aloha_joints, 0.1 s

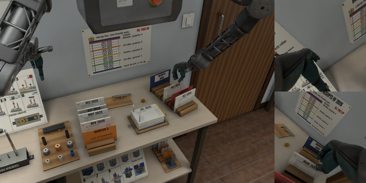R joints -56 57 -20 106 -80 -24 124, 158 -355 142, 12 3 -99, 98 17 12, 13, tips 15 33 124, 23 61 125, 6 61 125, -10 40 66. L joints -54 35 13 134 18 -45 22, 284 348 295, 0 0 -100, -100 0 0, 96, tips 15 12 123, 21 -106 124, 4 -106 125, -13 -107 122. Torso joints 681. Base. Camera -777 295 915, 73 -31 -61, -39 -92 0
[-0.939, 0.603, 0.232, 2.346, 0.318, -0.789, 0.378, 1.00, 0.015, 0.012, 0.123, 0.021, -0.106, 0.124, 0.004, -0.106, 0.125, -0.013, -0.107, 0.122, -0.971, 1.000, -0.352, 1.855, -1.399, -0.417, 2.171, 0.13, 0.015, 0.033, 0.124, 0.023, 0.061, 0.125, 0.006, 0.061, 0.125, -0.010, 0.040, 0.066, 0.681, 0.000, 0.000, 0.000]

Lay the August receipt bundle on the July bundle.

[-0.939, 0.603, 0.231, 2.346, 0.317, -0.789, 0.378, 1.00, 0.015, 0.012, 0.123, 0.021, -0.106, 0.124, 0.004, -0.106, 0.125, -0.013, -0.107, 0.122, -0.956, 0.984, -0.364, 1.823, -1.507, -0.424, 2.256, 0.13, 0.015, 0.033, 0.124, 0.023, 0.060, 0.125, 0.006, 0.061, 0.125, -0.010, 0.040, 0.066, 0.681, 0.000, 0.000, 0.000]
